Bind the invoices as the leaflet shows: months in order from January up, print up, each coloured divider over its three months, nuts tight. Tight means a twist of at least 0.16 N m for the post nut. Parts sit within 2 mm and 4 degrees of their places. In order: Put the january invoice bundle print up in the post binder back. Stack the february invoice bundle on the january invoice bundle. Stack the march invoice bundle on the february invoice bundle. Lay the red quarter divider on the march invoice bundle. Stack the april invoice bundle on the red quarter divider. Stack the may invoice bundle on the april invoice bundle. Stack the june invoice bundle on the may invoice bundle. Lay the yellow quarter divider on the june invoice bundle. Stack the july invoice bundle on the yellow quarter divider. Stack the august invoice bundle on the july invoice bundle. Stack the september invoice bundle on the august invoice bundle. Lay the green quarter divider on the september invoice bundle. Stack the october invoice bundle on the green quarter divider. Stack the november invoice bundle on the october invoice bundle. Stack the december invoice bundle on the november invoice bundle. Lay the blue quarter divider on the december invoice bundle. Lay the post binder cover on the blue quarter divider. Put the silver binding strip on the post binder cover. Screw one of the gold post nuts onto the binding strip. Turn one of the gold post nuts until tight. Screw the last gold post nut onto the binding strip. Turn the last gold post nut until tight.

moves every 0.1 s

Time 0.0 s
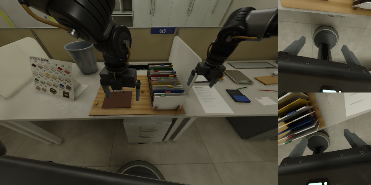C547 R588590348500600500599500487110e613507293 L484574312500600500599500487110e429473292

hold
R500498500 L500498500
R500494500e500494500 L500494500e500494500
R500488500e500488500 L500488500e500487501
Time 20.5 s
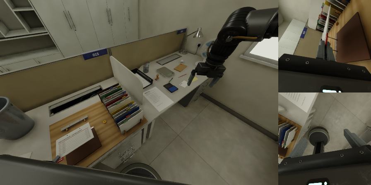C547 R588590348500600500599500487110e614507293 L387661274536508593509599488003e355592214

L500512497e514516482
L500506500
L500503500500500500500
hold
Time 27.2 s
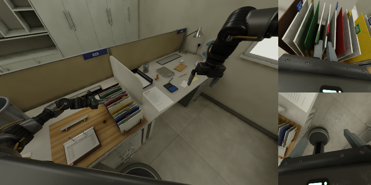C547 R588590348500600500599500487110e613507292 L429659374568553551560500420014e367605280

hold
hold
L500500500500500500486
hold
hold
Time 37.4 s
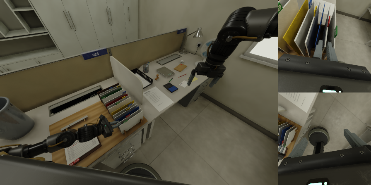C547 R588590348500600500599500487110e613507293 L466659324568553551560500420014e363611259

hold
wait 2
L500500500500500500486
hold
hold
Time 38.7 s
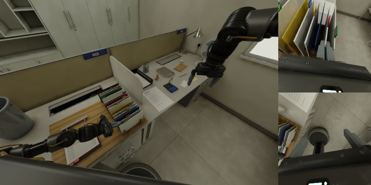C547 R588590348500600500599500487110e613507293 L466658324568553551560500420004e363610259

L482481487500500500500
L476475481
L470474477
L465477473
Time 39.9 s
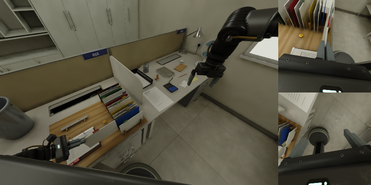C547 R588590348500600500599500487110e613507293 L422644291566553553560505420004e343553258

L482490490514499510500
L483487492516500511500
L484485493516500512500
L484487493515500511500
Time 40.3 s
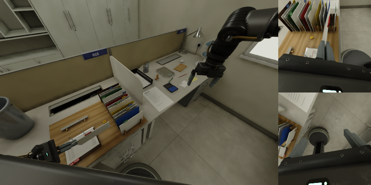C547 R588590348500600500599500487110e613507293 L414638287557551564557532424004e343552258

L484492492515500511500
L484498492516500511500
L485504492516500511500
L484510492515500511500
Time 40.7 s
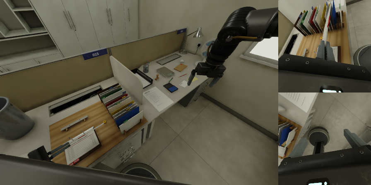C547 R588590348500600500599500487110e613507293 L407637284550543575549557434004e342558252

L484513492515500511500
L485515492515500511500
L485516492515500511500
L485516492515499511500
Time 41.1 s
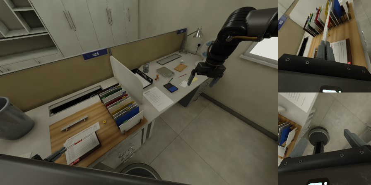C547 R588590348500600500599500487110e613507293 L400643281544533584537578449004e343569242

L485518492515499511500
L485520492515500512500e510529466
L485522492515500512500e513528461
L485523491515500511500e517530458
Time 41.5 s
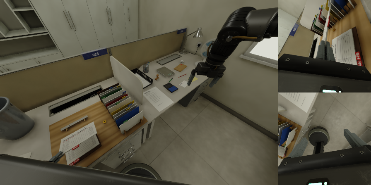C547 R588590348500600500599500487110e613507293 L394652277539520590523592469004e347582227

L485523491515499511500e521531459
L485522491514499511500e525532460
L488519493511499509500e523526468
L494513497e515516481
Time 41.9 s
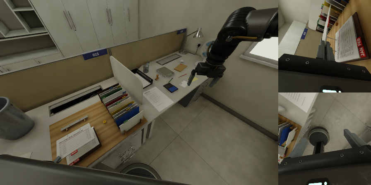C547 R588590348500600500599500487110e613507293 L387661274537507593508599489003e357595211

L499507500e507507492
L501502501500500500500
hold
hold
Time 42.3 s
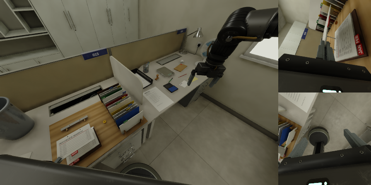C547 R588590348500600500599500487110e613507293 L387664273536507593507599490003e358596209

hold
L501503499502500500500
L501507499502500499500e510510491
L501509500e510510490
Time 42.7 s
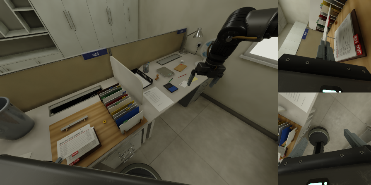C547 R588590348500600500599500487110e613507293 L387665273537506593507599491003e361599208

L500509500e508508492
L500509500501500500500e509509493
L500511500e511509493
L500516500e515514493
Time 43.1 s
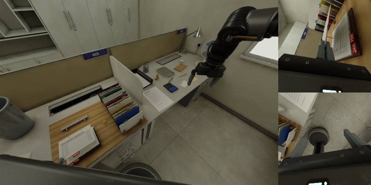C547 R588590348500600500599500487110e613507293 L387669273537505593508599492003e364602204

L500520500e517518496
L500520500498500499500e513515498
L500516500497500498500
L500510500495500496500
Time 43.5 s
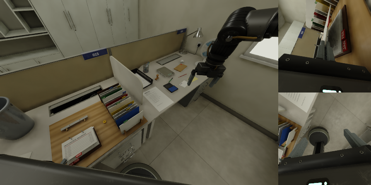C547 R588590348500600500599500487110e613507293 L387678273537507593509599489003e370609203

L500504500495500496500
L500501500497500498500
L501500500499500499500
hold
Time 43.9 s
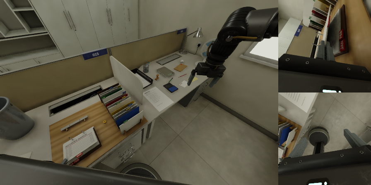C547 R588590348500600500599500487110e613507293 L387679274537510593513598484003e369608204

hold
L500500500500501500540
L500500500500501500540
L500499500500500500540
L500499500500500500530
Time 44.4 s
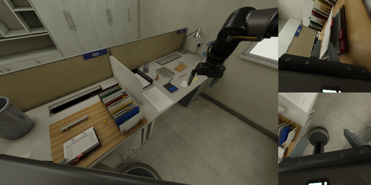C547 R588590348500600500599500487110e613507293 L387679274537510592513598484029e369607204

hold
hold
L498500494
L494500484
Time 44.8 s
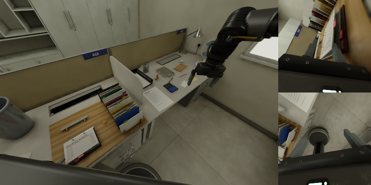C547 R588590348500600500599500487110e613507293 L387679273537510592513598484045e369607203

L492495478498500498500
L492487478495500496500
L494478488492500493500
L500472503488500491500
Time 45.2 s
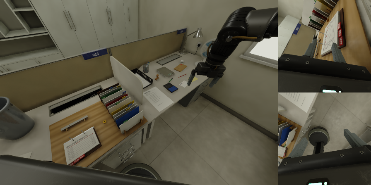C547 R588590348500600500599500487110e613507293 L383674265538514591518596477044e365599200

L506469518486500489469
L510469528485500488500e461454546
L514472535485500489500e466462560
L516476540486501490500e474469568
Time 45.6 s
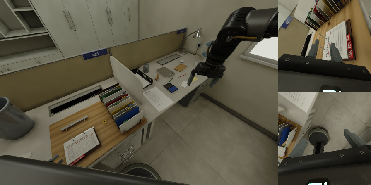C547 R588590348500600500599500487110e613507293 L388661276541528587533584457026e348580219

L517479544487501490500e482473567
L516481546487500490500e489474558
L517484546487500490500
L518486547488500491500
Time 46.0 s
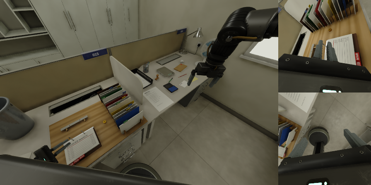C547 R588590348500600500599500487110e613507293 L395653295546538580545568442013e343568244

L520488547489501491500
L520490547488501491500
L519492547488500492500
L520493547488500492500
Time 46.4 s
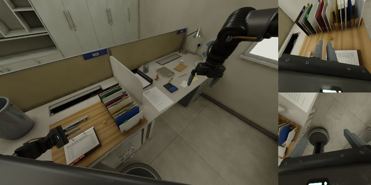C547 R588590348500600500599500487110e613507293 L404649316552545573552550431013e343561254

L521495547488501491500
L522497547488501491500
L523499547487500491500
L523501547486500491500
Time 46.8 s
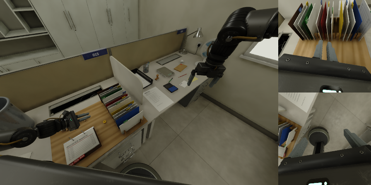C547 R588590348500600500599500487110e613507293 L414648337558550564558530424013e344571254

L524503544486500490500
L526506541485500489500
L527510534486500491500
L526513527491501494500
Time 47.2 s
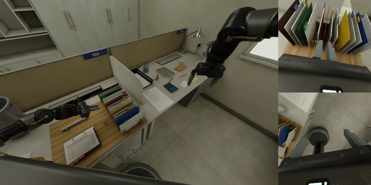C547 R588590348500600500599500487110e613507293 L424650354566553553561505421013e353592263

L524515521496501497500
L522515517
L518514513
L514511510
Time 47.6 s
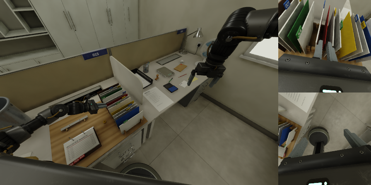C547 R588590348500600500599500487110e613507293 L434656362568553551560500420013e362603272

L509508507
L504503503
hold
hold
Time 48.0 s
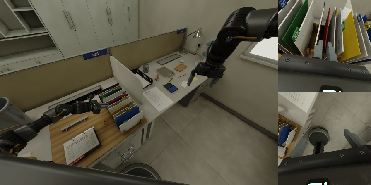C547 R588590348500600500599500487110e613507293 L436659364568553551560500420013e364605273

hold
L500500500500500500487
hold
hold
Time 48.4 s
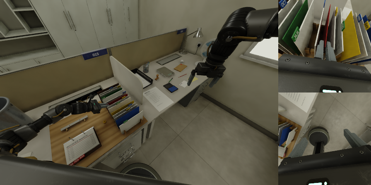C547 R588590348500600500599500487110e613507293 L436659364568553551560500420002e364605273

hold
hold
hold
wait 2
L497495497
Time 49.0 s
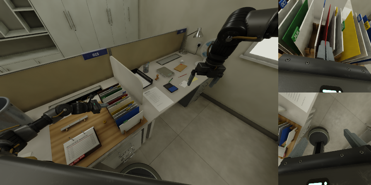C547 R588590348500600500599500487110e613507293 L436658364568553551560500420001e364605273

L490487492
L482479487
L476473482
L471470478500500500500
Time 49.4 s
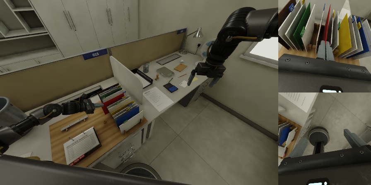C547 R588590348500600500599500487110e613507293 L428649358568553551560500420001e357597268

L467469475
L464471473
L461475470
L460480469
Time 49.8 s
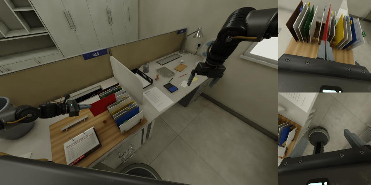C547 R588590348500600500599500487110e614507293 L412637346567553551560500420001e345573259

L461486469e495412511
R501500500 L460491469e503427518
L458494469501500500500
L463497469505500503500
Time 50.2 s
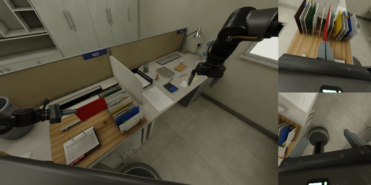C547 R588590348500600500599500487110e613507292 L394633332567553551560501420001e345542263

L473499470510500507500
R499499499 L483500472514500510500
L489500473516499511500
L492501473516500512500
